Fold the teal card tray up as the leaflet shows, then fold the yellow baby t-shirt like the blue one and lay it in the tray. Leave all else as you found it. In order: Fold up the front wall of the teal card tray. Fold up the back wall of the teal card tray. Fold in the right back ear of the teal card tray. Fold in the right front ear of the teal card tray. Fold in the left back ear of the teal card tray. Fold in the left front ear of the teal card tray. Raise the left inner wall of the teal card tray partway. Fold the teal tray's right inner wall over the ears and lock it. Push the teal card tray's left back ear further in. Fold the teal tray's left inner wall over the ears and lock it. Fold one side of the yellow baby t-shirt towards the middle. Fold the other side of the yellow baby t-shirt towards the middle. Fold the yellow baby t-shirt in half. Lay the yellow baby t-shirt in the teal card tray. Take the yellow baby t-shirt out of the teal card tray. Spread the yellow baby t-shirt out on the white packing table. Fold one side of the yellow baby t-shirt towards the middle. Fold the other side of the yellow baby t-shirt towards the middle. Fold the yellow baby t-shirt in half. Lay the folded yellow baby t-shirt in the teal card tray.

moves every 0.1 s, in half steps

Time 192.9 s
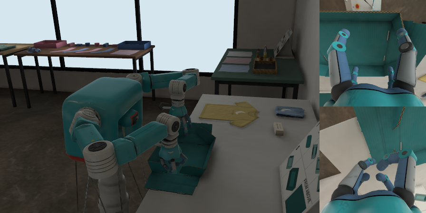C521 R503671521504599513598493518006t500500623i519500591m500520591r481500591e447625466 L515669610500600500454500589126t500572624i571500623m500429624r429500624e537624679

Lr496500499
R498498500 L498500500
R497506497502502500500 L499506496
R496514491506502499500 L498514490
R494522485512502497500 L494522485500502500500
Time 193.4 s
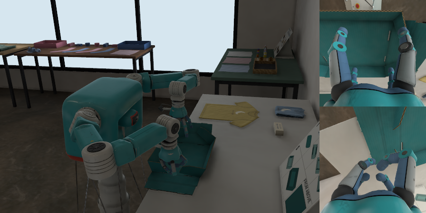C521 R503673520505599514598493517006t500500623i519500591m500520591r481500591e445626465 L515670610500600500454500589126t500573623i573500623m500427623r427500623e537625678

R493530481514502497500 L494528483
R496536483515504494500 L494534485
R497538486515504494500 L495538489
R495538489514502497500 L496538493
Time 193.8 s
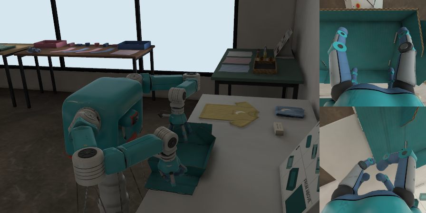C521 R502681516509596525598488513006t500500623i519500591m500520591r481500591e437630462 L514678606500600500454500589126t500573623i573500623m500427623r427500623e537630675

R496538493512502497500 L497538495
R497540495511500495500 L497538497500500500500
R497538497509500496500 L497538497
R498530499508500498500 L496530499
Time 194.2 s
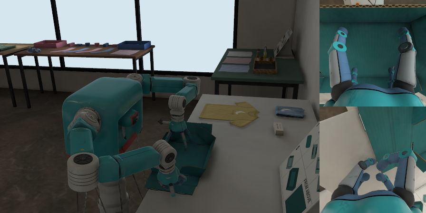C521 R502689515511594533598484512006t500500623i519500591m500520591r481500591e433634462 L514686605500600500454500589126t500573623i573500623m500427623r427500623e537635674

R500520500506500499500 L496520501
R498510500 L498508500
hold
hold
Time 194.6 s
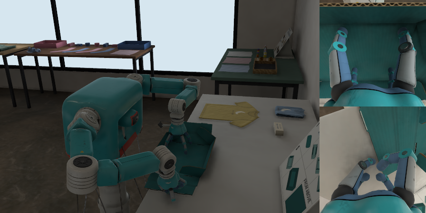C521 R502693515512593536598483511006t500500623i519500591m500520591r481500591e432635462 L514690605500600500455500589126t500573623i573500623m500427623r427500623e537637673

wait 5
L498498500
L498502500
L498506500
L498508500
L498508500
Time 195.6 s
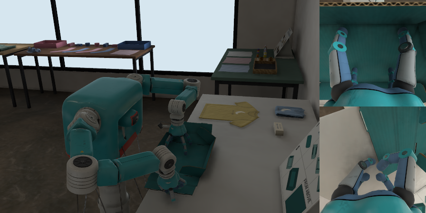C521 R502693515512593536598483511006t500500623i519500591m500520591r481500591e432635462 L514692605500600500454500589126t500573623i573500623m500427623r427500623e537638673

L498506500500500498500
L498504500499500494500
L496504501498500492500
L496502501496500491500
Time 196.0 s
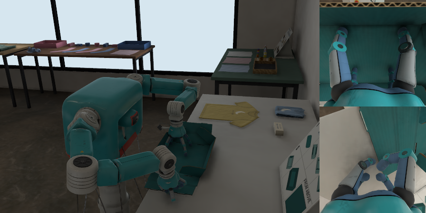C521 R502693515512593536598483511006t500500623i519500591m500520591r481500591e432635462 L514693605503600499454502589126t500573623i573500623m500427623r427500623e537639673

L497502503495500489500
L497504503497500488500
L497504503497500488500t500499500
L497504503497500488500i499500501
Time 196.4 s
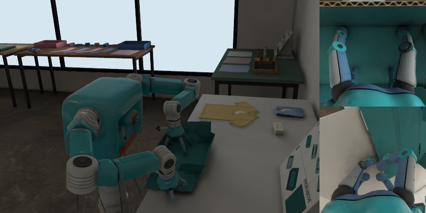C521 R502693515512593536598483511006t500500623i519500591m500520591r481500591e432635462 L513693605511599496455508589126t500574623i574500623m500427623r427500623e537638673

L497506503497500486500m500501500
L497506503497500486500t500498501i498500501
L499506502498500490500
L499508502498500492500
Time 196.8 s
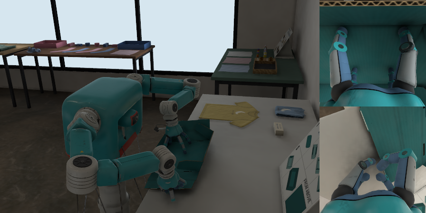C521 R502693515512593536598483511006t500500623i519500591m500520591r481500591e432635462 L513693605517598494456513589126t500574623i574500623m500427623r427500623e537638673

L499508502i498500501
Lt500497501i497500501r501500501
L500506502m500501501
hold
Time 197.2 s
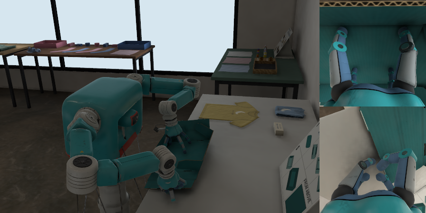C521 R502693515512593536598483511006t500500623i519500591m500520591r481500591e432635462 L513692605519598494456514589126t500574623i574500623m500427623r427500623e537637672

Lt500497501r501500500
Lr501500500
Li497500501m500501500
Lt500496502
Li496500501
Lr501500500
hold
Li496500502
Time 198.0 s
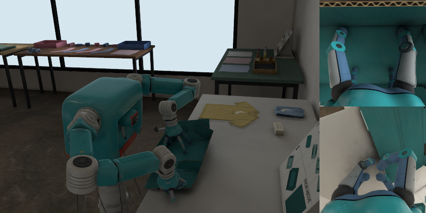C521 R502693515512593536598483511006t500500623i519500591m500520591r481500591e432635462 L513692605519598494456514589126t500573623i573500622m500427623r427500623e537637672

R501498504
R505498511
R506500515 Lt500496501
R504498517 Lt500495502i496500502
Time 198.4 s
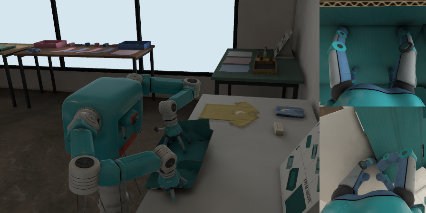C521 R503693517512593536598484511006t500500623i519500591m500520591r481500591e434636462 L513692605519598494456514589126t500573623i573500623m500427623r427500623e537637672

R502498518
R502498518 Lm500502501
R501498514
Lr501500501
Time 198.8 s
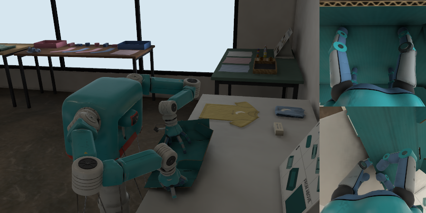C521 R503693520512593535598484511006t500500623i519500591m500520591r481500591e436637463 L513692605519598494456514589126t500573623i573500623m500427623r427500623e537637672

hold
hold
L500510500500500500500
Rt500500501 L502516500503500503500i495500502
L504520501503500505500
